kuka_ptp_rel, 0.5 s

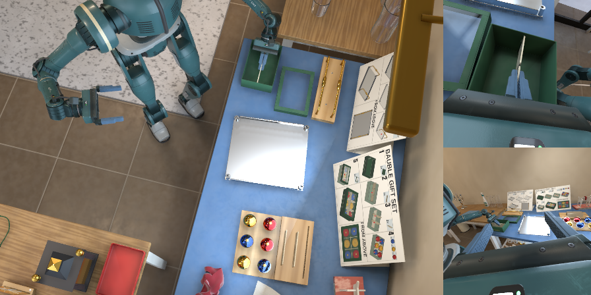R joints -29 41 52 128 -47 72 -58, 310 -301 406, 48 88 -7, 88 -48 6, 110. L joints -23 35 15 103 -101 64 -67, 355 329 49, 43 -56 -71, -78 -62 1, 2. Torso joints 457. Base. Camera 1033 -385 1802, -26 19 -95, 60 80 0

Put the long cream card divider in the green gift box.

R: PTP_REL {A1 -0.03, A2 -0.05, A3 0.09, A4 0.03, A5 0.04, A6 0.05, A7 0.01}
L: PTP_REL {A1 -0.19, A2 -0.18, A3 0.08, A4 -0.05, A5 0.10, A6 -0.32, A7 -0.59}
L: GRIP(20.2)
